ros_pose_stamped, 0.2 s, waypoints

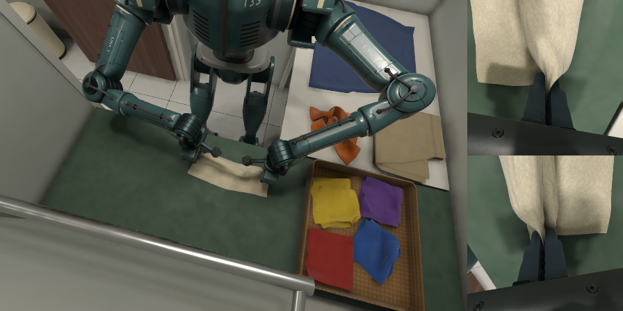R 379 -53 804, -1 1 -100, 99 -13 -1, 3. L 407 203 803, -2 0 -100, -99 13 2, 3. Base. Camera 638 89 1530, -36 -2 -93, -17 99 5
right_pose: {position: {x: 0.3794, y: -0.0528, z: 0.8038}, orientation: {x: -0.752, y: -0.659, z: 0.001, w: 0.006}}
right_gripper: {position: 0.0030}
left_pose: {position: {x: 0.4068, y: 0.2028, z: 0.8027}, orientation: {x: 0.661, y: -0.751, z: -0.009, w: 0.008}}
left_gripper: {position: 0.0029}
base: {forward: 0.0000, left: 0.0000, turn_left: 0.000}

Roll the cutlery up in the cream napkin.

right_pose: {position: {x: 0.3805, y: -0.0538, z: 0.8058}, orientation: {x: -0.751, y: -0.659, z: 0.026, w: 0.032}}
right_gripper: {position: 0.0039}
left_pose: {position: {x: 0.4085, y: 0.2037, z: 0.8046}, orientation: {x: 0.660, y: -0.750, z: -0.039, w: 0.031}}
left_gripper: {position: 0.0039}
base: {forward: 0.0000, left: -0.0001, turn_left: 0.000}
